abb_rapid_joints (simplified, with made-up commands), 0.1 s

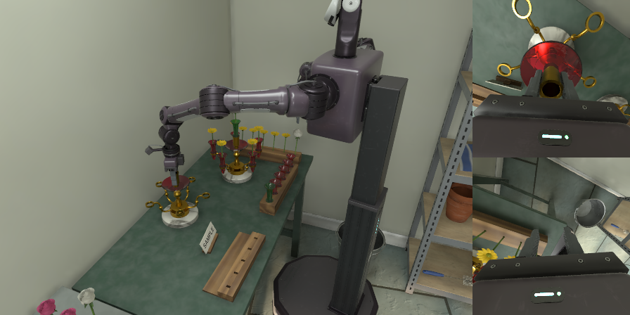R joints 99 84 -123 103 -67 -4 -21, 373 -446 191, 0 0 -100, -78 -62 0, 44. L joints 94 40 -125 63 -62 17 -31, 578 366 196, 0 0 -100, 55 -84 0, 32. Torso joints 851. Base. Camera -299 1187 984, 49 -71 -51, -83 -56 -3
T_ROB_R: MoveAbsJ [99.5,84.2,-122.9,103.4,-66.8,-4.4,-20.5], v10, fine, tool0;
T_ROB_R: g_MoveTo 44.2;
T_ROB_L: MoveAbsJ [94.5,39.9,-124.9,62.8,-62.1,16.9,-30.6], v10, fine, tool0;
T_ROB_L: g_MoveTo 32.4;
Set_torso [851.3];
Set_base [0.0,0.0,0.0];

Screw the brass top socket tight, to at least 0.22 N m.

T_ROB_R: MoveAbsJ [99.4,84.1,-122.9,103.4,-66.8,-4.4,-20.5], v10, fine, tool0;
T_ROB_L: MoveAbsJ [94.5,39.8,-124.9,62.7,-62.1,17.0,-57.6], v20, fine, tool0;
T_ROB_L: g_MoveTo 28.7;
Set_base [-0.1,0.0,0.0];
